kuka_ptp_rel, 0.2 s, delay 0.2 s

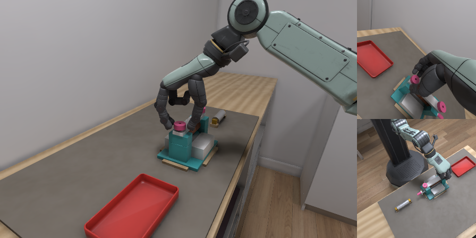R joints 4 24 94 10 -82 -14, 716 15 127, 0 1 -100, 98 22 0, 33, tips 19 30 149, 31 82 150, 8 83 150, -13 48 80. Torso joints 691. Camera 522 415 334, 41 -82 -41, -89 -46 2

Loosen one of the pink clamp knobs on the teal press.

PTP_REL {A1 -3.72, A2 0.77, A3 -1.14, A4 -11.31, A5 -2.66, A6 16.89}
GRIP(33.2)
